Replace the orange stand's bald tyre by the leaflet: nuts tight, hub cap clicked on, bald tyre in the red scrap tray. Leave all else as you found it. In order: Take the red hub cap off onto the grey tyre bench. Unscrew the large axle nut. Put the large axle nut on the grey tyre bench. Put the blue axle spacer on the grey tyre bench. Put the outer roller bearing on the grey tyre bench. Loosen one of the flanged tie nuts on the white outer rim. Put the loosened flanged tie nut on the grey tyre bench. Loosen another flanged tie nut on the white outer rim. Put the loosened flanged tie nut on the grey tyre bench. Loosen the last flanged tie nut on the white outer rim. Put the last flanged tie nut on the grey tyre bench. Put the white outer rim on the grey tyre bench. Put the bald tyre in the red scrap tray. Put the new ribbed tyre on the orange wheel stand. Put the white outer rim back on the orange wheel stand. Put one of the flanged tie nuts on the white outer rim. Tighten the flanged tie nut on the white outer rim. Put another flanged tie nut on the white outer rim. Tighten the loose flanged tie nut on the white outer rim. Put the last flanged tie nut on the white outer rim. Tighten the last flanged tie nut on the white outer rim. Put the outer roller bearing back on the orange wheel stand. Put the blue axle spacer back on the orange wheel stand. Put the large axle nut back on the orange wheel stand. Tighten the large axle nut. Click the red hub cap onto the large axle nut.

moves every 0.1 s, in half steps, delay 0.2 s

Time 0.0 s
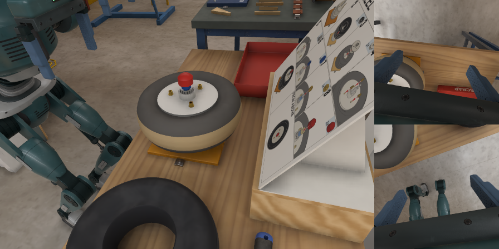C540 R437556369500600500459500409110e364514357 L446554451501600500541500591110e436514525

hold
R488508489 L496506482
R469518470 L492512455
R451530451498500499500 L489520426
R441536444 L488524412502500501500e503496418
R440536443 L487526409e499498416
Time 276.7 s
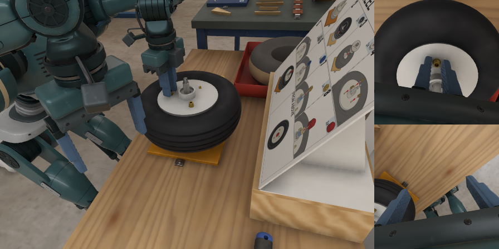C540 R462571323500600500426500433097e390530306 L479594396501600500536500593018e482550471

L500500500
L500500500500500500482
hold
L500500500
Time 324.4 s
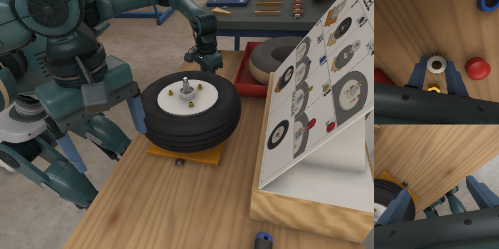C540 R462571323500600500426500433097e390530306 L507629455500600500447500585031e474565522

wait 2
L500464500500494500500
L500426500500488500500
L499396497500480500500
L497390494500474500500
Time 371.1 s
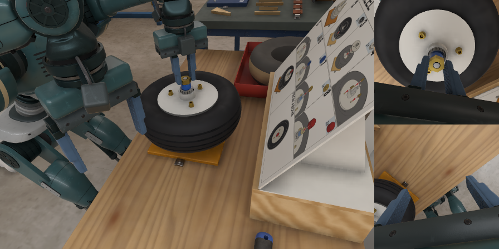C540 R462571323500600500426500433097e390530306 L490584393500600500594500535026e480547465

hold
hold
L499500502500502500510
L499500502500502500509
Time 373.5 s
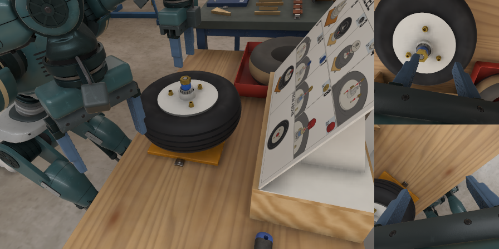C540 R462571323500600500426500433097e390530306 L491575402500600499534501594059e479536474

L501506523502460501500
L503506524500460500500
L501506523500460500500
L502508522500460500500
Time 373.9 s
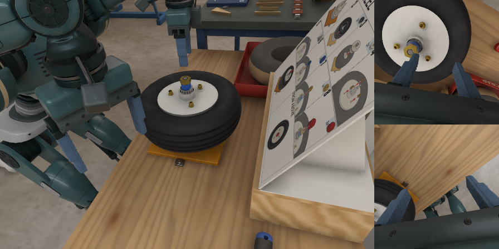C540 R462571323500600500426500433097e390530306 L491576406500600500509500600059e480536478

L502508522500460500500
L502508522500460500500
L501508523500460500500
L501508523500460500500e497494523
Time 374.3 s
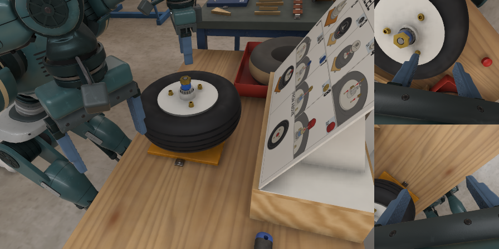C540 R462571323500600500426500433097e390530306 L492578411500600499480501598059e480537483

L502506522500460500500e495492522
L502506522500460500500
L501506523500460500500
L503508524502460501500
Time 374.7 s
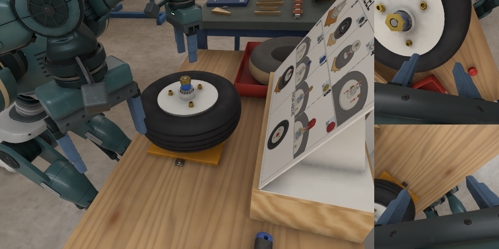C540 R462571323500600500426500433097e390530306 L492579416501600499449501586059e479536489

L502508522502460501500
L502508522500460500500
L502508522500460500500
L503506524500460500500
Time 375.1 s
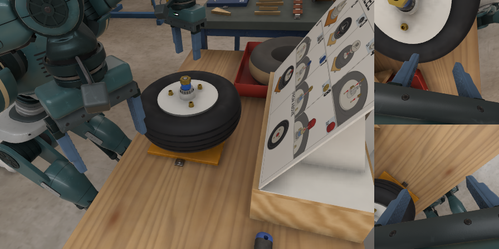C540 R462571323500600500426500433097e390530306 L492581420500600500429500570059e479536492

L501506523500460500500
L501506523500460500500
L502508522500460500500
L502508522500460500500
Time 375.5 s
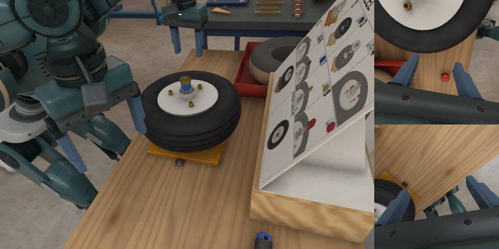C540 R462571323500600500426500433097e390530306 L493582425501600500410501543059e478536498

L502508522500460500500e493494521
L502508522500460500500e492494523
L502506522500460500500e493496521
L501506523500460500500e493500521
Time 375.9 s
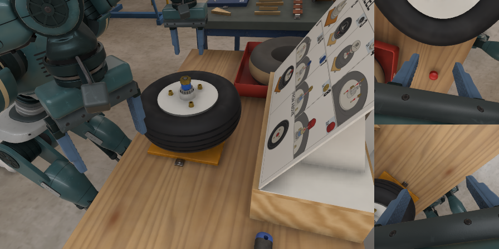C540 R462571323500600500426500433097e390530306 L493584429501600500402501519059e477536502

L501506523500460500500e493500521
L504508522500460500500e493500521
L504508522500460500500
L501508523500460500500
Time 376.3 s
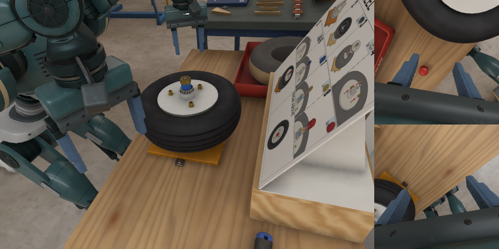C540 R462571323500600500426500433097e390530306 L494585434501600500401501489059e475535506

L501508523500460500500
L502508522500460500500
L502506522500460500500
L502506522500460500500
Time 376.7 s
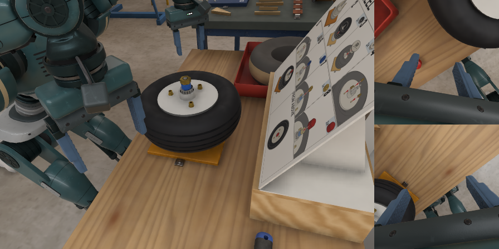C540 R462571323500600500426500433097e390530306 L494587439501600500408501461059e474536511

L501508523500460500500
L502508522501460503500
L502508522501460503500
L502508522500460500500e488496519
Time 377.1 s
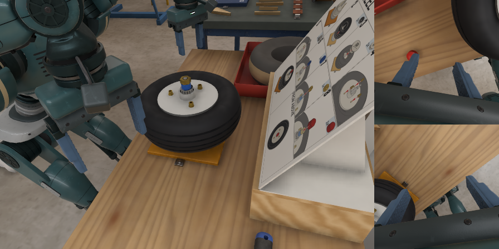C540 R462571323500600500426500433097e390530306 L494589444500600500426500433059e472536516

L501508523501460498500
L501506523500460500500
L502506522500460500500
L504506522500460500500
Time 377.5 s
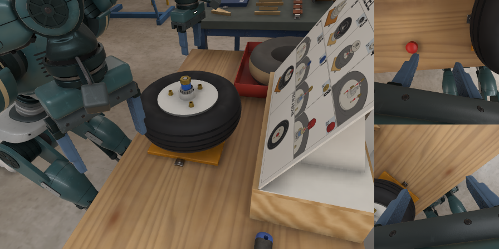C540 R462571323500600500426500433097e390530306 L495590449501600500448500414059e470536520

L502506522500462500500
L501506514500476500500
L500502504
hold
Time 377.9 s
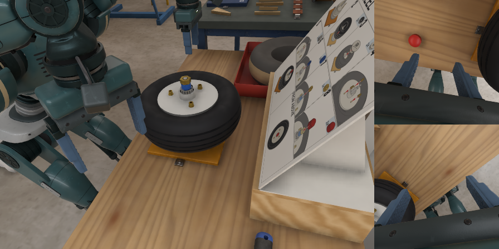C540 R462571323500600500426500433097e390530306 L495592453501600500471500404059e468537523

hold
L502502510500484500500
L502506517500468500500
L502508522500460500500
L502510522500460500500
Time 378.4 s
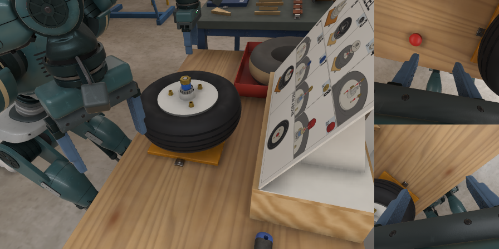C540 R462571323500600500426500433097e390530306 L495592454501600500475500403059e468537524

L501510523500458500500
L501510523502460501500e490500515
L500512521502460501500e491500513
L501514519500460500500e491502513
